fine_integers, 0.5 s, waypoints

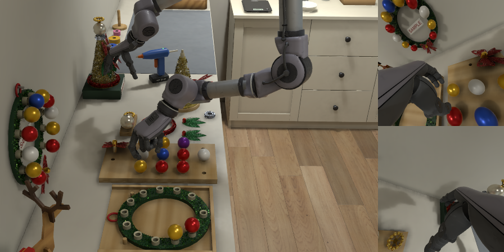R 615 95 164, 0 0 -100, 100 0 0, 96, tips 15 -12 123, 26 105 124, 5 106 125, -16 106 122, -40 102 103. L 340 426 97, -1 1 -100, -67 -75 0, 47, tips 15 -16 124, 23 -78 125, 5 -78 125, -11 -40 66, -27 -38 59. Base. Camera -259 1549 935, 33 -80 -51, -92 -39 1
61513,9537,16370,22216,22201,-2,9600,1500,-1204,12307,2592,10541,12444,500,10633,12533,-1610,10617,12174,-3972,10201,10319,34032,42604,9732,-29331,11177,129,4742,1499,-1554,12400,2331,-7807,12519,500,-7786,12491,-1132,-4014,6566,-2705,-3762,5920,0,0,0

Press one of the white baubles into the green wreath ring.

61525,9536,16380,22216,22207,3,9600,1499,-1201,12307,2592,10539,12445,500,10631,12533,-1610,10615,12175,-3972,10200,10320,38837,36899,9407,-28487,13276,69,4737,1509,-1544,12400,2332,-7791,12516,500,-7785,12486,-1152,-4025,6540,-2715,-3778,5907,0,5,1
